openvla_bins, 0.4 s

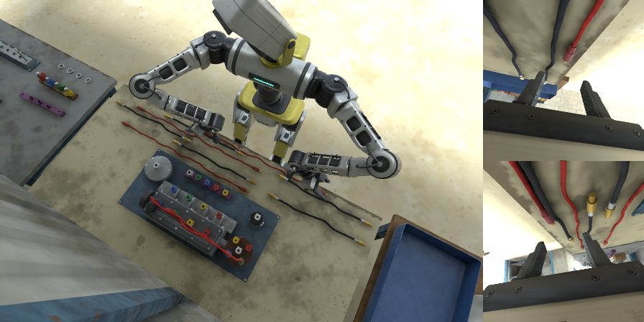R -218 -164 1267, -57 -7 82, -55 77 -32, 60. L 336 110 1157, 63 54 56, 42 -84 35, 60. Base. Camera 1176, 1 -38 -92

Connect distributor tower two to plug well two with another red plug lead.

134 119 134 128 128 132 140 128 128 128 128 128 128 139 128 128 128
